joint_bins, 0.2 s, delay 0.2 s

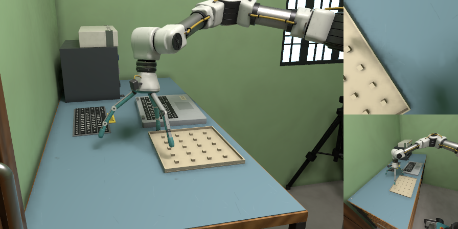R joints 110 37 -113 89 105 -66 107, 699 -176 21, 9 16 -98, 51 -86 -10, 175, tips 0 -125 183, 107 62 183, -108 62 182. Torso joints 283. Base. Camera 796 733 415, -19 -93 -33, -98 20 0

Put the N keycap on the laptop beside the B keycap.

124 122 131 114 130 125 121 255 128 128 128 128 128 128 128 128 128 128 128 128 128
